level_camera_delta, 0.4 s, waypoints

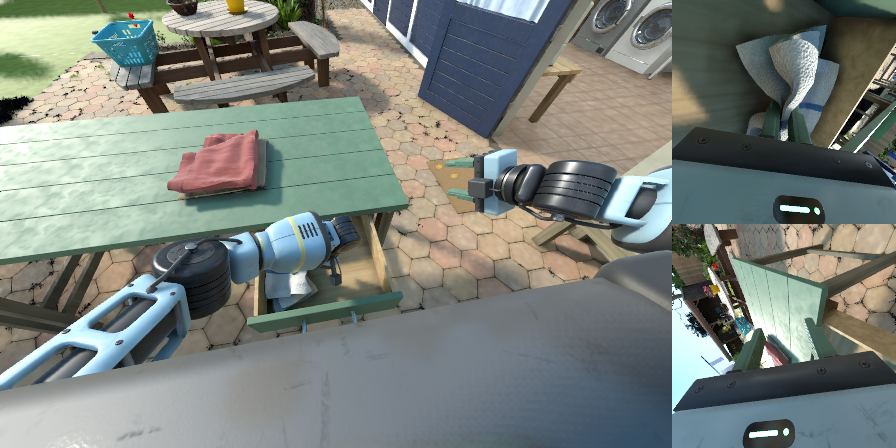R 265 356 377, -34 58 74, 24 81 -53, 56. L -111 619 266, -61 78 -11, -77 -62 -13, 12. Base. Head -10 55. Camera 1339, 0 82 57, 100 0 0

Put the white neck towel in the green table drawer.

L525501506500500502488 E501500
